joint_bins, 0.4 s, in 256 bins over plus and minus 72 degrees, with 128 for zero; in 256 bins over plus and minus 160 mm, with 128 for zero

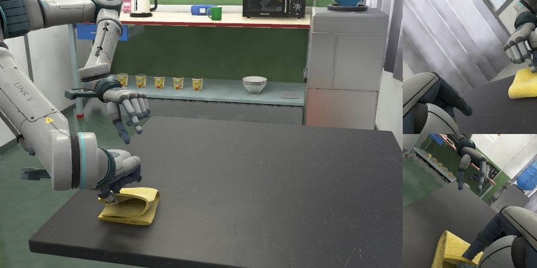R joints 99 0 -21 42 -145 116 12, 608 -126 41, -7 35 -93, -19 92 36, 0, tips 16 41 122, 17 55 121, 7 33 72, -8 29 66, -17 31 58. L joints 102 68 50 133 -31 44 -79, 511 92 76, 49 -32 -81, -75 31 -58, 26, tips 15 -17 122, 15 -79 123, 6 -37 87, -9 -32 79, -18 -32 71. Torso joints 694. Camera 1048 -745 436, -37 86 -35, 92 40 0

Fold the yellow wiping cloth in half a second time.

129 128 128 129 128 127 128 40 127 112 130 126 141 130 127 130 136 128 130 135 128 129 133 128 129 128 128 128 128 128 71 128 128 128 128 128 128 128 128 128 128 128 128 128 128 128 128
